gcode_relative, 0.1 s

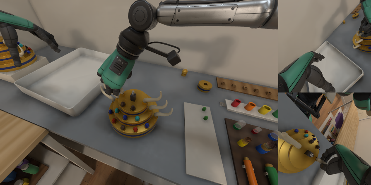R 489 50 143, 51 18 -84, -75 56 -34, 6, tips 15 37 125, 24 57 125, 6 57 126, -10 43 56, -22 41 51. L 563 303 223, 0 0 -100, -79 61 0, 96, tips 15 12 123, 21 -106 124, 4 -106 125, -13 -107 122, -28 -104 102. Base. Head -3 31. Camera 199 -5 407, 70 -4 -71, -5 -100 1

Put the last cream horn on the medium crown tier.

T1 G91 G1 X-0.8 Y-0.6 Z-2.0 A1.0 B-0.5 C-0.5 S0.0
